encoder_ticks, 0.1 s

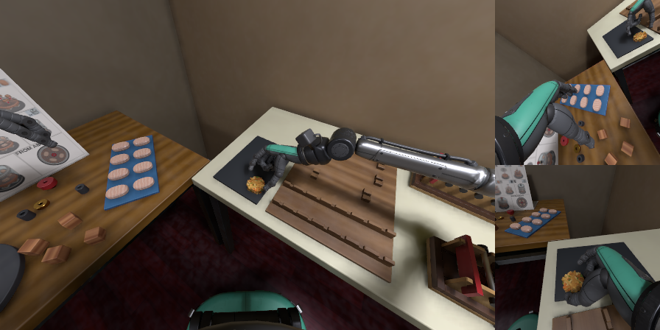R joints 75 62 -80 120 87 -36 35, 435 -46 52, -27 53 -80, 89 46 1, 44, tips 15 7 124, 15 87 125, 7 43 74, -10 40 66, -21 39 59. L joints 70 123 -48 126 124 -60 -20, 346 395 220, 0 -1 -100, -90 43 0, 96, tips 15 12 123, 21 -106 124, 4 -106 125, -13 -107 122, -28 -104 102. Torso joints 234. Base. Camera 143 -3 424, 67 -2 -74, -3 -100 0
2897,2758,1132,3409,3038,1637,2451,44,15,7,124,15,87,125,7,43,74,-10,40,66,-21,39,59,2843,3453,1496,3479,3464,1369,1825,96,15,12,123,21,-106,124,4,-106,125,-13,-107,122,-28,-104,102,234,0,0,2048

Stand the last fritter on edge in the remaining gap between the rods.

2888,2757,1128,3404,3033,1646,2445,44,15,6,124,15,87,125,7,43,73,-10,40,66,-22,39,59,2843,3453,1496,3479,3464,1369,1825,96,15,12,123,21,-106,124,4,-106,125,-13,-107,122,-28,-104,102,234,0,0,2048
